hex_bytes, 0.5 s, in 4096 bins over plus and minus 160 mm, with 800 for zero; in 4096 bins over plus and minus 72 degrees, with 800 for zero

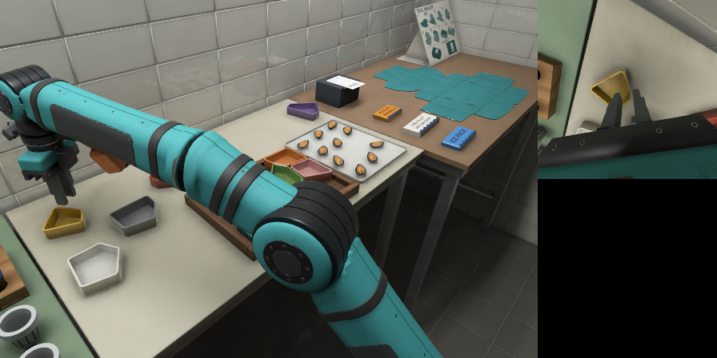R -425 474 627, 1 100 0, 12 0 99, 20. Camera 539, 0 57 82, 100 0 0

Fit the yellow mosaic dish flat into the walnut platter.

7FF81D894800800800D18
